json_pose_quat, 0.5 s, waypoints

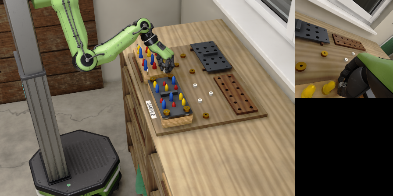R 434 -364 75, 0 0 -100, 64 -77 0, 10, tips 14 32 125, 24 57 126, 6 58 126, -10 41 59. Base. Camera -201 -1744 1060, 29 74 -60, 92 -39 -4
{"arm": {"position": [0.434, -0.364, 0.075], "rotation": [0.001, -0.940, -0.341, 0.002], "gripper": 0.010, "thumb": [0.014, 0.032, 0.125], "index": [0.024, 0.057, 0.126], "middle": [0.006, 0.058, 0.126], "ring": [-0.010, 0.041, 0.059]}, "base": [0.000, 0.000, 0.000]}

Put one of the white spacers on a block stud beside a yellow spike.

{"arm": {"rotation": [0.000, -0.940, -0.341, 0.002], "gripper": 0.016, "thumb": [0.014, 0.029, 0.125], "index": [0.024, 0.060, 0.126], "middle": [0.006, 0.061, 0.126]}}
